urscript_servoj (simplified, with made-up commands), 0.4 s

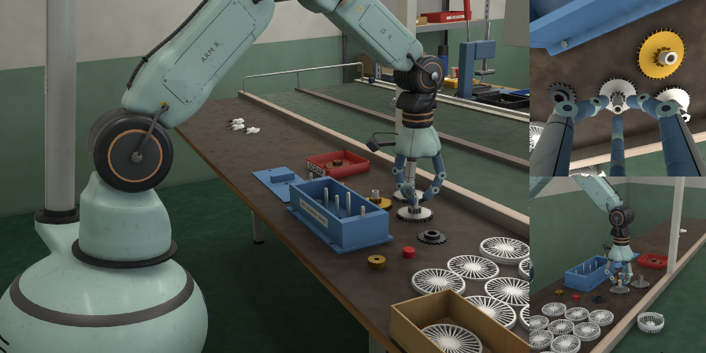R joints 12 31 90 3 48 -39, 514 -114 50, 0 0 -100, 90 43 0, 30, tips 0 -23 147, 20 11 146, -20 11 146. Torso joints 155. Camera -306 -776 466, 53 78 -33, 82 -58 -7
servoj([0.2094, 0.5423, 1.5627, 0.0499, 0.8441, -0.6854])
rq_move(202)
set_thumb([0.000, -0.023, 0.147])
set_index([0.020, 0.011, 0.146])
set_middle([-0.020, 0.011, 0.146])
set_torso([0.155])

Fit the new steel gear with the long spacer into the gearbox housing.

servoj([0.2060, 0.5826, 1.5743, 0.0512, 0.7905, -0.6885])
rq_move(217)
set_thumb([0.000, -0.018, 0.147])
set_index([0.017, 0.009, 0.146])
set_middle([-0.016, 0.009, 0.146])
